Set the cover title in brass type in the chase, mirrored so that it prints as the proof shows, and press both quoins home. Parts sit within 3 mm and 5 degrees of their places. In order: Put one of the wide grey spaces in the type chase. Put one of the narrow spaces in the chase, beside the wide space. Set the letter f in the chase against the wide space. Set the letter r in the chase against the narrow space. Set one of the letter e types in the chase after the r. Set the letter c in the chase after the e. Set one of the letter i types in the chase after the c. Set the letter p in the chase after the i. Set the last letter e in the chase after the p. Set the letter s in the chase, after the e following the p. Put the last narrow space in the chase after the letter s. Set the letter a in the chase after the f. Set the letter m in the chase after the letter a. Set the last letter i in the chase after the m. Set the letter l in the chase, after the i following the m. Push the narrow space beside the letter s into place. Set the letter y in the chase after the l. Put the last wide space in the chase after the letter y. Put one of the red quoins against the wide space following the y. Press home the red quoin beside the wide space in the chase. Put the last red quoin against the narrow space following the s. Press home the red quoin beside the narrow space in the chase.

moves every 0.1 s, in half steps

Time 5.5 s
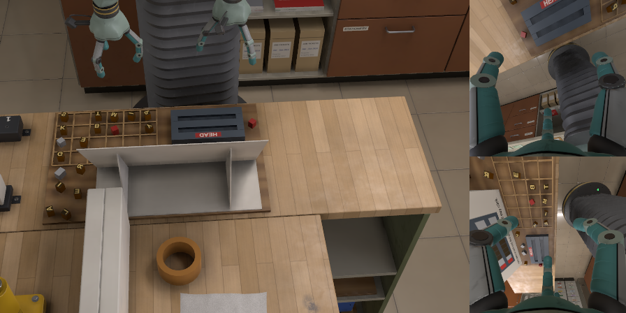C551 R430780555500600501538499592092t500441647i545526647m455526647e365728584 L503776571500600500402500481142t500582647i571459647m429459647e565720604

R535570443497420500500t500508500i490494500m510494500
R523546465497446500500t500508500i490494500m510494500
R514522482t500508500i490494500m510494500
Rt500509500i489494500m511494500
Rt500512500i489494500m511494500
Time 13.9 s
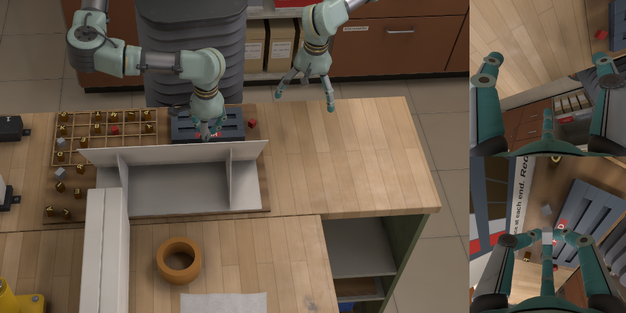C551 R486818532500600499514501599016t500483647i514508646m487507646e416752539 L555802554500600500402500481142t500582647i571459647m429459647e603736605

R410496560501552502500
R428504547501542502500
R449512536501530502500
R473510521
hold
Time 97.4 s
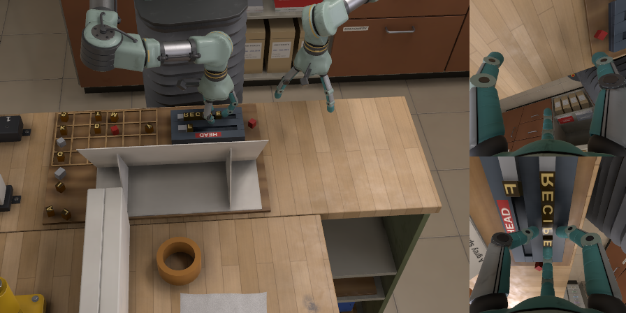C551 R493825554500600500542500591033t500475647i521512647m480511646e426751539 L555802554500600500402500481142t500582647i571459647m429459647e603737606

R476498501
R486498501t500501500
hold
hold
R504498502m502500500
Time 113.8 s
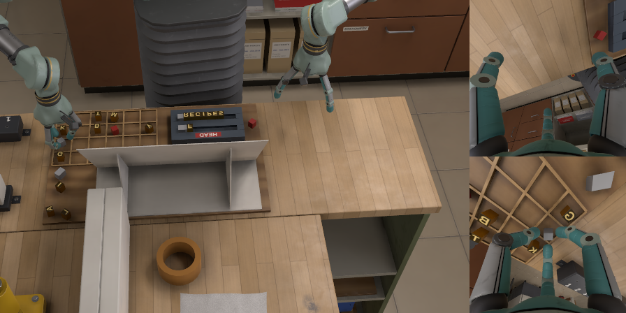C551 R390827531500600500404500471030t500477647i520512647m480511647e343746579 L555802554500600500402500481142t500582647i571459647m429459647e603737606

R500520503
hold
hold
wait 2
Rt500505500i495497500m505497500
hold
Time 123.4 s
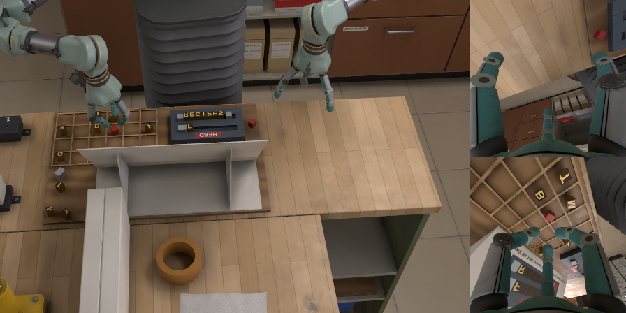C551 R426815539513599501584488553029t500477647i519511646m481511646e353759567 L555802554500600500402500481142t500582647i571459647m429459647e603736605

R400502405502536506500
R412502394500536507500
R425502384500536510500
R434502379498536511500
R441502376498538511500
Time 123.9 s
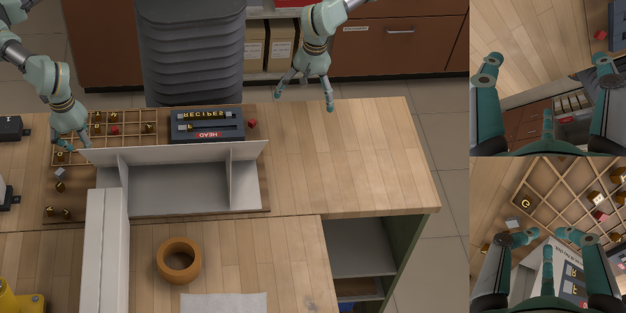C551 R405817514508600500596492527029t500477647i519511646m481511646e353758567 L555802554500600500402500481142t500582647i571459647m429459647e603737605

R445504374497538512500
R446504373497538512500
R447504374496536511500
R451506379496534511500
R465512394494528509500
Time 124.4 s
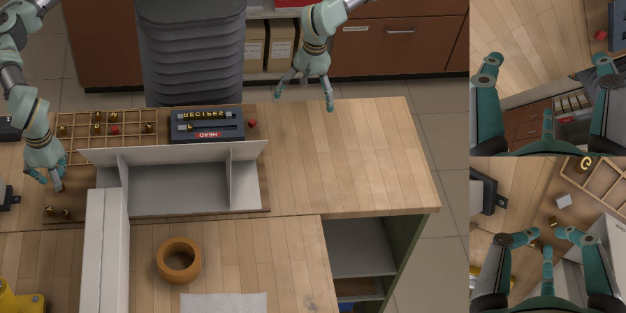C551 R394818490502600498600499503029t500477647i519511646m481511646e367757555 L555802554500600500402500481142t500582647i571459647m429459647e603736605

R487520417496520508500
R505524446
hold
R507506492497502502500
hold
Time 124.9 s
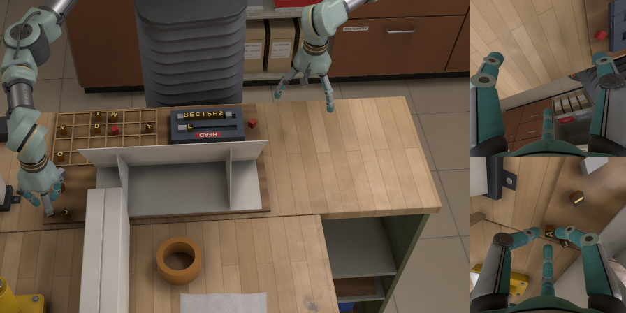C551 R391822476497600497600502492029t500477647i519511646m481511646e380758548 L555802554500600500402500481142t500582647i571459647m429459647e603736606

hold
R501498504
hold
hold
R502510503500506500500
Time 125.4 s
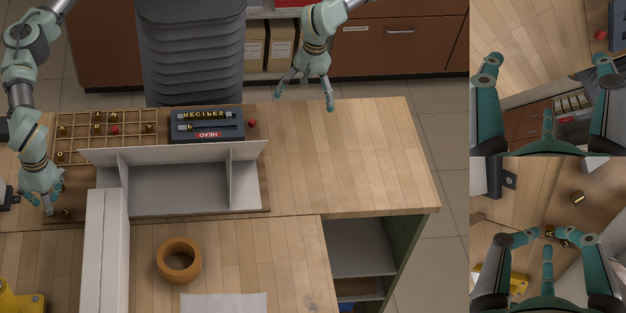C551 R392823475497600496600503491029t500477647i519511646m481511646e380759548 L555802554500600500402500481142t500582647i571459647m429459647e603736606

R505522504499512498500
R505530504
R502530503
R501520504500502500500
hold
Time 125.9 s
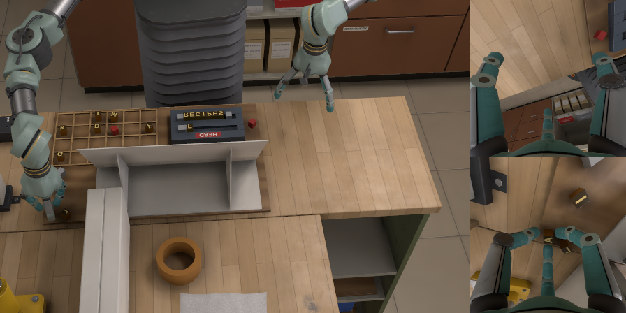C551 R392828475497600496599502486029t500477647i519511646m481511646e381762548 L555802554500600500402500481142t500582647i571459647m429459647e603737606

hold
hold
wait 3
R504496505
hold
hold
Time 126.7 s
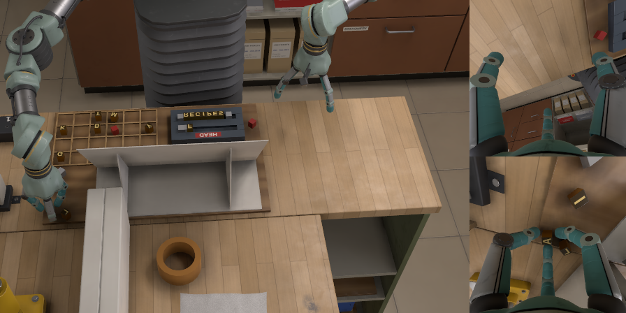C551 R393829476497600496599502486029t500477647i519511646m481511646e381762548 L555802554500600500402500481142t500582647i571459647m429459647e603736606

hold
Rt500505499i497498500m503498500
Rt500506499i496498500
Rt500505500m504498500
Rt500504500i496498500m504498500
Rt500504500i496498500m504498500
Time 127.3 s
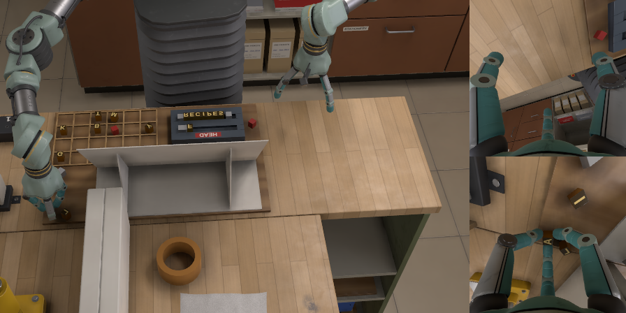C551 R393829476497600496599502486019t500483647i515509646m484509646e381762548 L555802554500600500402500481142t500582647i571459647m429459647e603736606

Rt500501500i496498500m504498500
Rt500502498i497498498m503498498
Rt500504498i495497497m505497497
R499494506t500505498
R497476510500494500500
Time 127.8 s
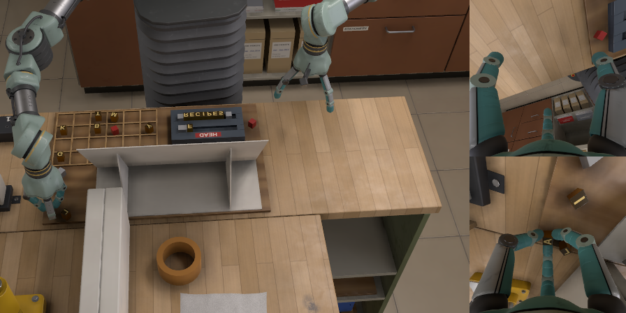C551 R393829476497600496599502486017t500484646i514508646m486508646e381762548 L555802554500600500402500481142t500582647i571459647m429459647e603736606

R497454520500486500500
R501436537500480500500
R507430560500480500500
R521448587500484497500
R534468607501492494500
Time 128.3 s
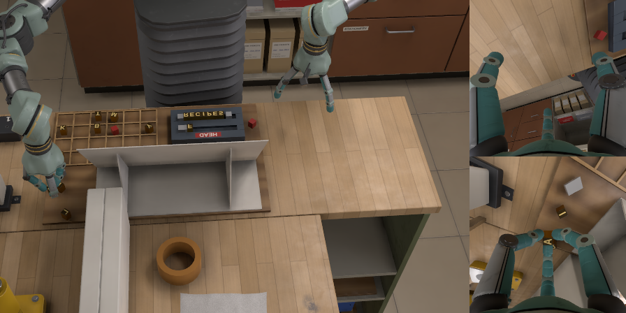C551 R394817486498600495600502498017t500484646i514508646m486508646e370756553 L555802554500600500402500481142t500582647i571459647m429459647e603736606

R543486620502496493500
R549492624504498492500
R557494622504494492500
R565494619502490493500
R577496612502484493500
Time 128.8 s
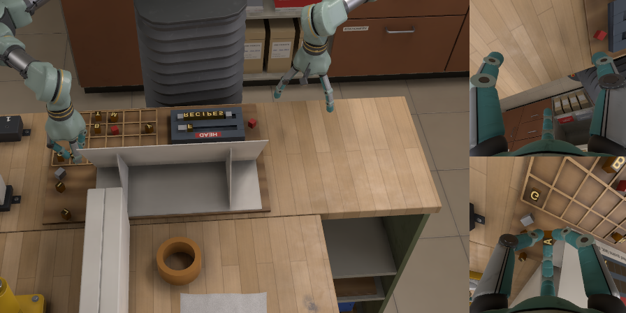C551 R406816511503600496600497503017t500484646i514508646m486508646e356758564 L555802554500600500402500481142t500582647i571459647m429459647e603737606

R587496602501476494500
R599498591500468497500
R606498580499460498500
R615498569499454498500
R619498561498448501500
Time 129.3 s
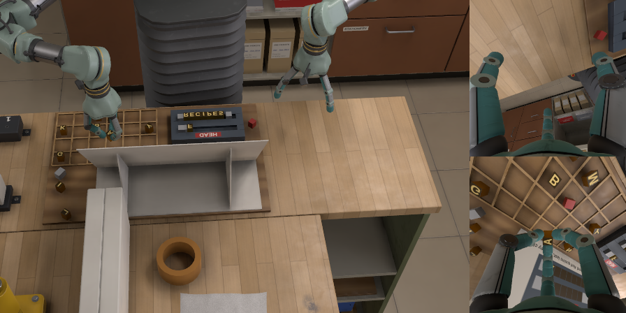C551 R427816528505600496596496528017t500484646i514508646m486508646e359760562 L555802554500600500402500481142t500582647i571459647m429459647e603737605

R624500551498444501500
R627498545497442502500
R629500541497442502500
R629498541497440502500
R627498539497440502500
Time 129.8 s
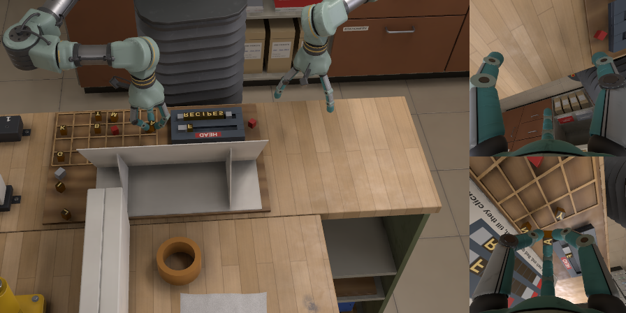C551 R454816537505600496576499566017t500484646i514508646m486508646e379761549 L555802554500600500402500481142t500582647i571459647m429459647e603737605

R626498537497440502500
R623500537498442504500
R618502533498446504500
R598508521497460502500
R573512507498474501500
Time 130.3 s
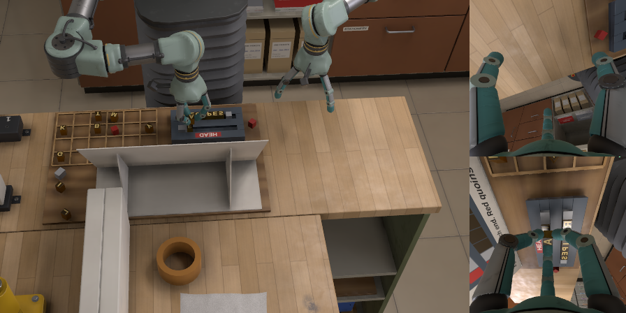C551 R478818543503600496546502589017t500484646i514508646m486508646e405759540 L555802554500600500402500481142t500582647i571459647m429459647e603736605

R542510499
R516504498499494498500
R503500500499498498500
hold
hold
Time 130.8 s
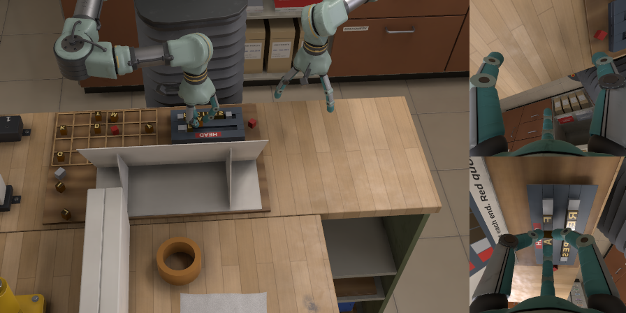C551 R482819543503600496542502591017t500484646i514508646m486508646e410760540 L555802554500600500402500481142t500582647i571459647m429459647e603736605

hold
hold
R496498501
R494498499
hold
hold
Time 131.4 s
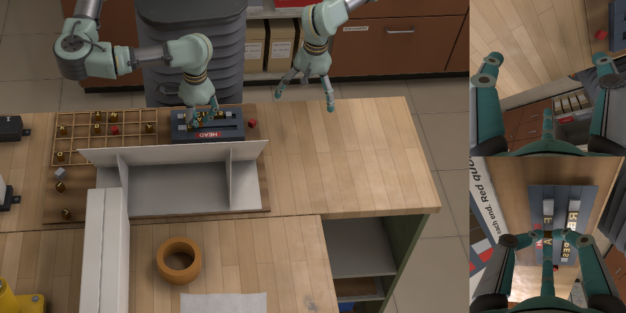C551 R482819542503600496542502590017t500484646i514508646m486508646e410760540 L555802554500600500402500481142t500582647i571459647m429459647e603736606

hold
R497506502498500501500
R496514501497500502500
R497520502
R497520502
R497518502
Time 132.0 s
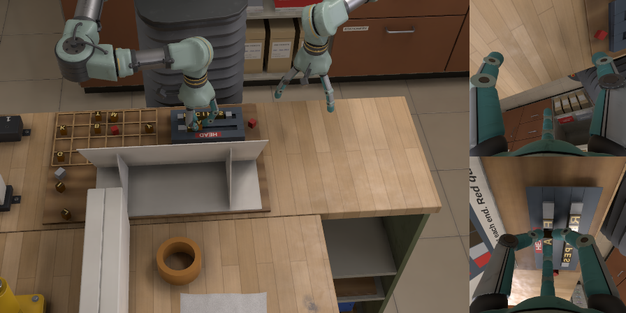C551 R482823542502600495542504590017t500484646i514508646m486508646e410761540 L555802554500600500402500481142t500582647i571459647m429459647e603737606

R497514502
R498512501
R498510501t500503499i496496498
hold
hold
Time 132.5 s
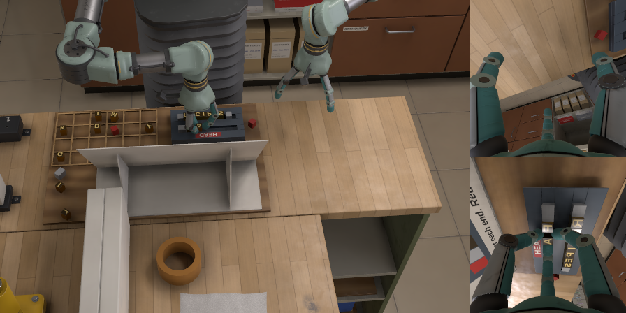C551 R482825542502600495542504590017t500484647i514508646m486508646e410763540 L555802554500600500402500481142t500582647i571459647m429459647e603736606

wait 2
R496498501t500502499i498498499m502499499
Rt500501500i499500500m500500501
R494498502t500498500i501501500m499501500
R494498502t500497500i503501500m498501500
R488498501504500502500t500496500i504502500m497502499
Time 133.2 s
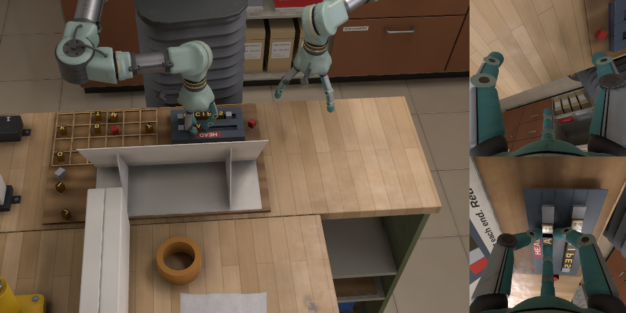C551 R481825542502600495542504590020t500482647i515509646m484509647e410763540 L555802554500600500402500481142t500582647i571459647m429459647e603736606

R483498500507500502500t500495500i505502500m496502500
R479498498508500504500i505503500
R479498498507500502500m498501500
Ri504503501
R491498502503500500500
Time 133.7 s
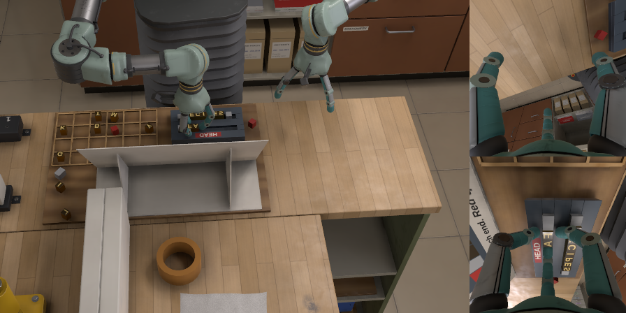C551 R478825542500600499542500591031t500477647i520511646m480512647e408763540 L555802554500600500402500481142t500582647i571459647m429459647e603736605

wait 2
R497498502
hold
R502498503i501502501
R510496503
R512488503
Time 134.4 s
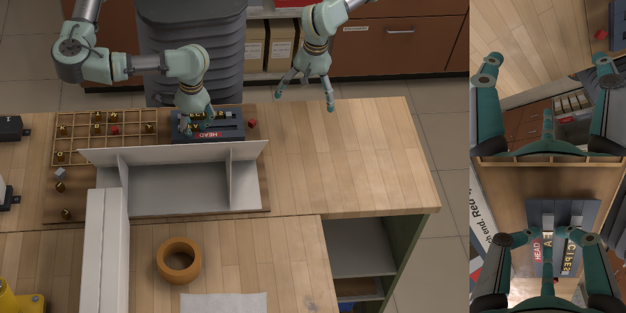C551 R478825542500600500542500591031t500477647i521511647m480512647e408763540 L555802554500600500402500481142t500582647i571459647m429459647e603736606

R508478504
R494466505500502500500
R473460508500506500500i499499500
R438468514500512500500
R407482520500516500500
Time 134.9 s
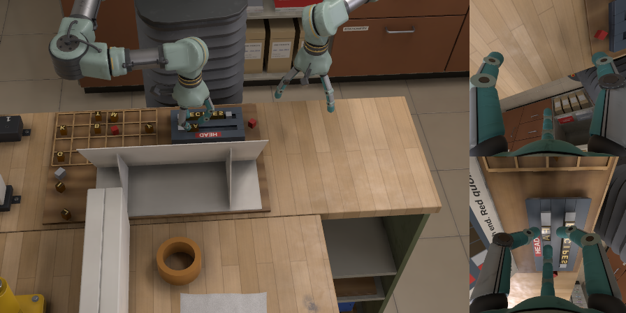C551 R476820543500600500545500589031t500477647i521512647m480512647e406759540 L555802554500600500402500481142t500582647i571459647m429459647e603736606

R384492525500518500500
R375498527500520500500
R373500528500522500500
R375500530500522500500
R375500530501522502500
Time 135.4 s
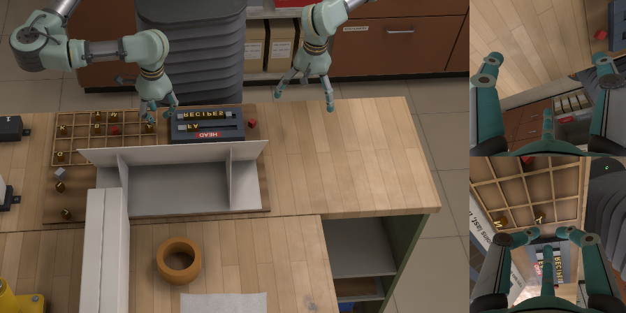C551 R451819548500600500558500582031t500477647i520512647m480512647e381760548 L555802554500600500402500481142t500582647i571459647m429459647e603737606

R376500529501522502500e379488566
R378500527501520502500
R385502527500520500500
R408512522500516500500
R438520514
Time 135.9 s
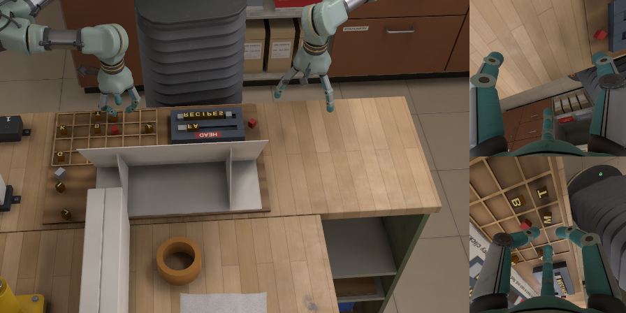C551 R426820553500600500569500572031t500477647i520512647m480512647e357758563 L555802554500600500402500481142t500582647i571459647m429459647e603737605

R469518509501506502500
hold
R497502502
hold
hold
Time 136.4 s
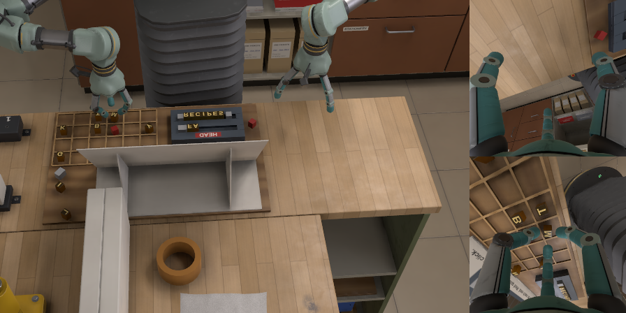C551 R422823554500600500571500571031t500477647i520512647m480512647e353759566 L555802554500600500402500481142t500582647i571459647m429459647e603737605

hold
hold
hold
R503496500
hold
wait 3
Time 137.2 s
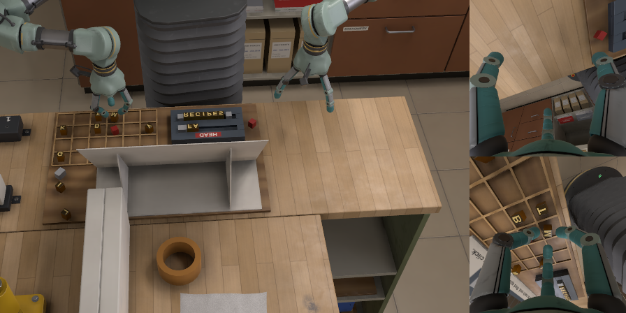C551 R423822554500600500571500571031t500477647i520512647m480512647e354759566 L555802554500600500402500481142t500582647i571459647m429459647e603737605

R500512503499496498500
R500524503
R500532503500496500500
R498530501
R500520503500498500500
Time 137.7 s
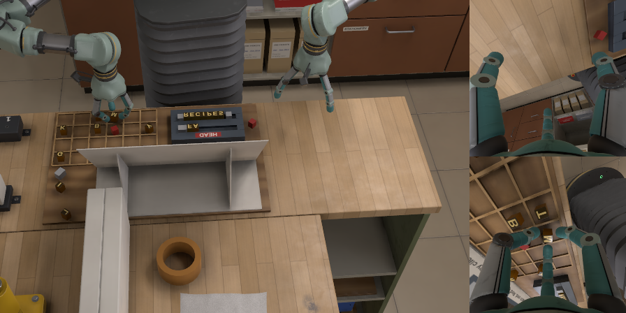C551 R423828554500600500569500572031t500477647i520512647m480512647e354762566 L555802554500600500402500481142t500582647i571459647m429459647e603737605

R500510503
hold
hold
hold
Rt500505500i495497500m504497500
hold
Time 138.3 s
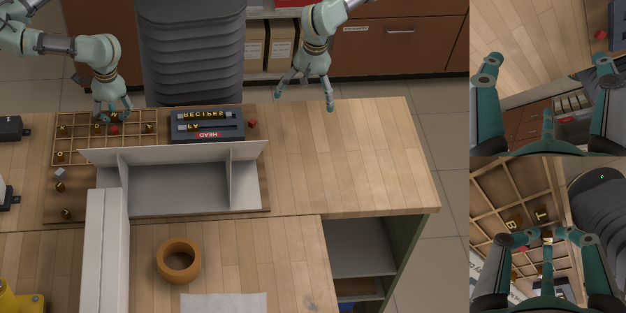C551 R423829554500600500569500572026t500479647i518511647m482511647e354762567 L555802554500600500402500481142t500582647i571459647m429459647e603737605

Rt500506500i495497499m504498500
Rt500506500i494496499m505498500
Rt500506500m504498500
Rt500500499i500499500m504497500
Rt500504498i496498498m503498498
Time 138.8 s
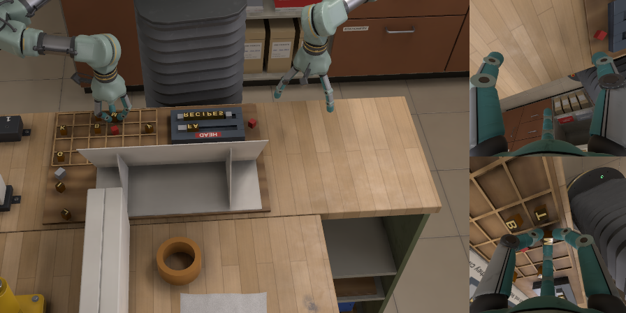C551 R423829554500600500569500572018t500483647i515509647m486508647e354762567 L555802554500600500402500481142t500582647i571459647m429459647e603737605

Rt500506497i493496496m506497496
R500486500t500505498i494497497m503498498
R500464500
R512444499500498500500m504498498
R532432496498496501500i496496498
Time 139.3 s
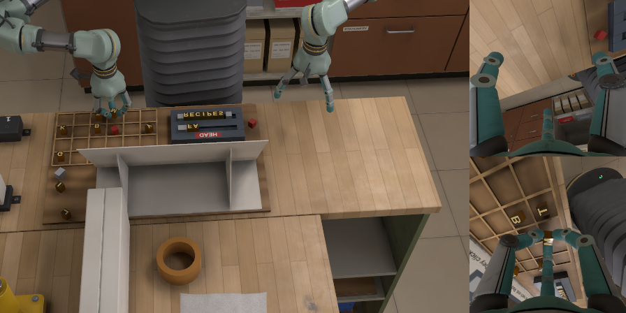C551 R423823554500600500569500573017t500484647i514509647m486508647e354760566 L555802554500600500402500481142t500582647i571459647m429459647e603737605

R564442492500490500500
R596462485500486500500
R618482481500482500500
R627492479500482500500
R630496479500482500500
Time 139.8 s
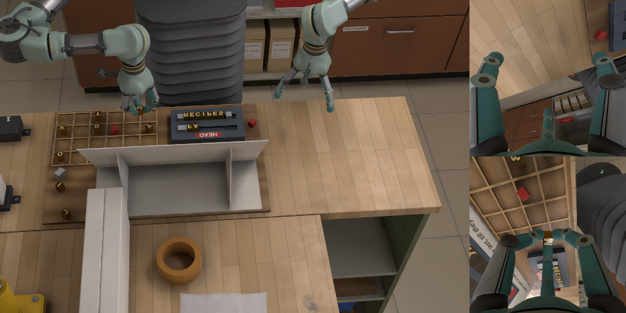C551 R444817550500600500561500580017t500484647i514509647m486508646e372758552 L555802554500600500402500481142t500582647i571459647m429459647e603737605

R628496481500482500500
R628496481499480498500
R627496479499480498500
R626498480499482498500
R623498480499482498500
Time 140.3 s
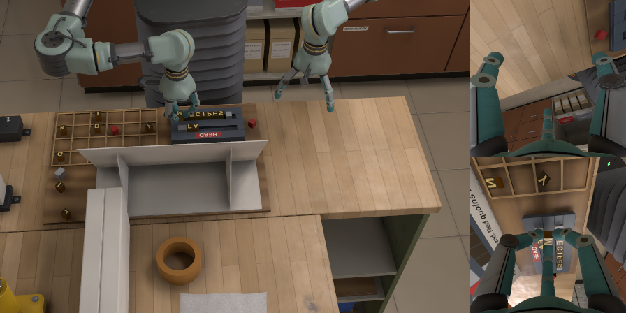C551 R472817545500600500549500587017t500484647i514509647m486508646e399758541 L555802554500600500402500481142t500582647i571459647m429459647e603736605

R608502484499484498500i495495497
R583508487499488498500t500505498i494495497m505498498
R552510493499492498500i495495497
R525508496t500504499m504498499
R507502500i495496498
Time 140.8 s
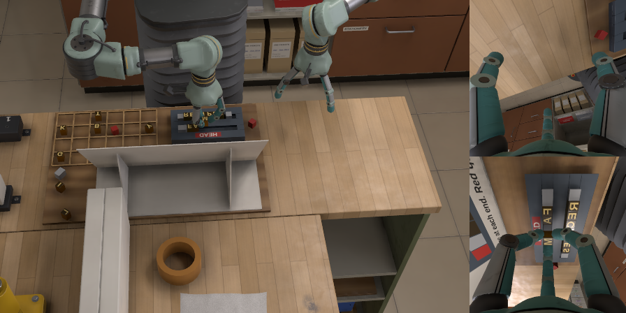C551 R486819543500600500543500590017t500484647i514508647m486509646e415759539 L555802554500600500402500481142t500582647i571459647m429459647e603736605

hold
hold
hold
hold
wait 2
R494496502
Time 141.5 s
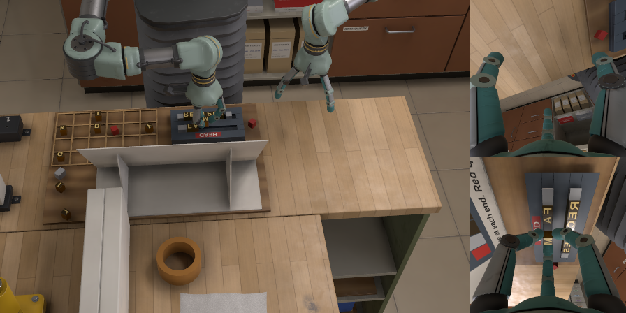C551 R486819543500600500543500590017t500484647i515508647m486509647e416759539 L555802554500600500402500481142t500582647i571459647m429459647e603737606

hold
hold
hold
hold
R498506501499498506500
R498516501499496508500
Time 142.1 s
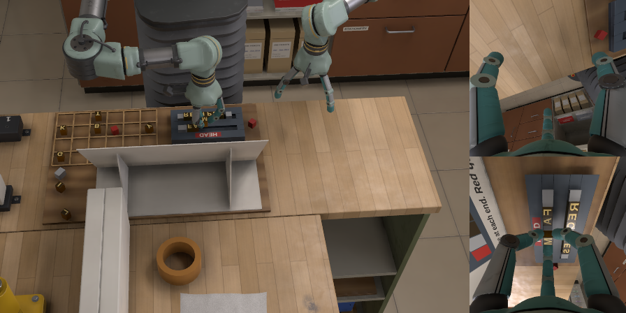C551 R486820543499600500542501591017t500484647i515508647m486509647e416759539 L555802554500600500402500481142t500582647i571459647m429459647e603737606

R498522501
R498522501
R498518501498498501500
R498514501
R498512501
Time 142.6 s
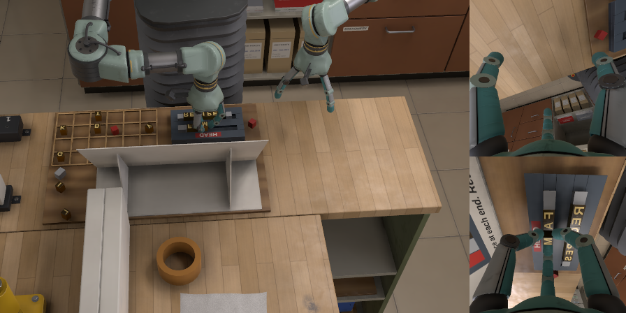C551 R486824542496600499541502591017t500484647i515508647m486509647e418760539 L555802554500600500402500481142t500582647i571459647m429459647e603737605

R498510504
hold
hold
R498498501i494496497m503498498
hold
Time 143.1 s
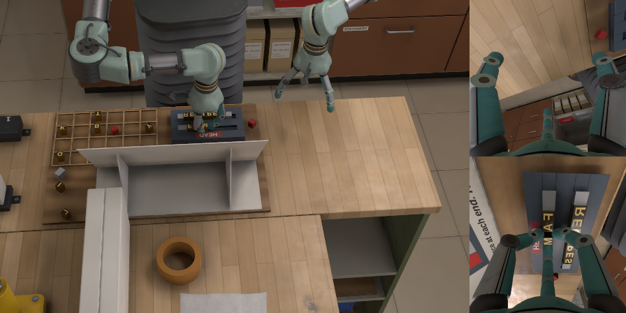C551 R486825542496600499540503591017t500484647i514508647m486508647e418761540 L555802554500600500402500481142t500582647i571459647m429459647e603736605

hold
hold
R497498502t500502499i497498498m502499499
R496498501t500499500i500499500m501500500
R494498502t500498500i502501500m499501500
R493496500t500497500i503501500m497502500
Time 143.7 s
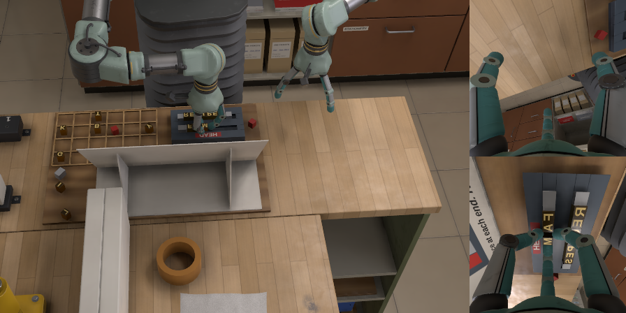C551 R486825542496600499540503591019t500483647i515509647m485509647e418762540 L555802554500600500402500481142t500582647i571459647m429459647e603736605

R488496501500502497500t500496500i504502500m496502500
R483496500502502496500t500494500i505503500m495503500
R477498500501504494500i503502500m497502500
R476498501501504494500t500498499
R481498502
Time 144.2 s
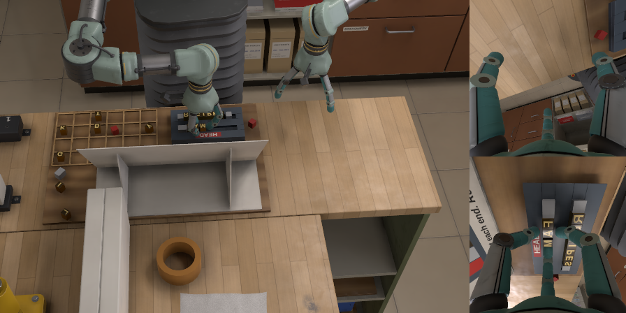C551 R483825542499600500542501591031t500476647i520512647m480512647e413762540 L555802554500600500402500481142t500582647i571459647m429459647e603737605

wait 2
Ri501500500m501499500
hold
Rm502499499
R501498502m502499499
R507498502i501501500
